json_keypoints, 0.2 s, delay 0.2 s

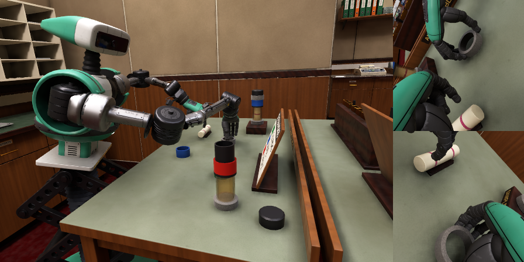R 605 87 828, 0 -1 -100, 19 98 -1, 59, tips 15 11 125, 21 84 126, 4 85 125, -12 80 122, -28 82 109. L 486 209 873, 12 28 -95, -91 41 1, 30, tips 15 -16 124, 15 -77 126, 6 -44 74, -10 -40 66, -21 -39 60. Base. Camera 383 -944 1171, 8 96 -27, 99 -10 -6
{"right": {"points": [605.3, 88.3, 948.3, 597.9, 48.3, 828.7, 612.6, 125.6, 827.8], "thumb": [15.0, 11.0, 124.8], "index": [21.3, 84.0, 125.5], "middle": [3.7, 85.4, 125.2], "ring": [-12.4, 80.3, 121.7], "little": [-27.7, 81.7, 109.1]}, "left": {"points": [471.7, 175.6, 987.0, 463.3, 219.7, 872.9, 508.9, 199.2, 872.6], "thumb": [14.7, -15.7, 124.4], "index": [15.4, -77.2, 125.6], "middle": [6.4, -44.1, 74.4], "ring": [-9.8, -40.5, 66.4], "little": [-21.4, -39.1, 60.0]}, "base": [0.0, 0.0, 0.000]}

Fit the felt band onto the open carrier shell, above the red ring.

{"right": {"points": [594.3, 39.7, 1009.2, 586.6, 7.3, 889.5, 602.2, 69.3, 888.8], "thumb": [15.1, 17.6, 124.6], "index": [21.2, 80.1, 125.5], "middle": [3.9, 81.9, 124.9], "ring": [-12.4, 79.3, 121.7], "little": [-27.7, 80.7, 109.1]}, "left": {"points": [471.5, 175.5, 987.2, 462.8, 219.7, 873.1, 509.1, 198.9, 872.8], "thumb": [15.2, -15.1, 124.6], "index": [15.4, -77.4, 125.6], "ring": [-9.8, -40.6, 66.3], "little": [-21.0, -39.7, 59.6]}}
